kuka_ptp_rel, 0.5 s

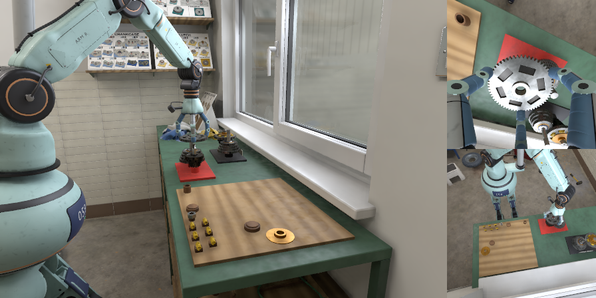R joints -39 38 86 -6 50 -39, 426 361 165, 0 1 -100, 14 99 1, 103, tips 0 -61 147, 51 28 147, -53 29 147. Torso joints 280. Base. Camera 257 -753 403, 25 93 -26, 97 -26 -2

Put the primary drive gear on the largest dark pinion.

PTP_REL {A1 0.27, A2 3.27, A3 0.33, A4 -0.33, A5 -3.55, A6 -0.23}
GRIP(88.6)
